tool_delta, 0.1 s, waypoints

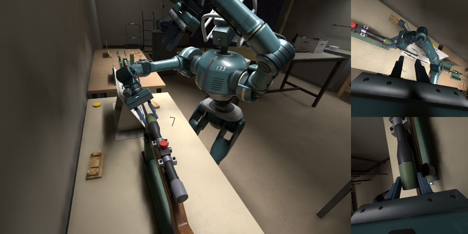R -78 413 598, 52 77 -37, -85 44 -30, 42. L -19 120 650, -51 86 9, -45 -35 82, 30. Base. Camera 629, 4 55 83, 100 -7 0

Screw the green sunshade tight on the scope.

R500500500535500521491 L500501500 B500500500
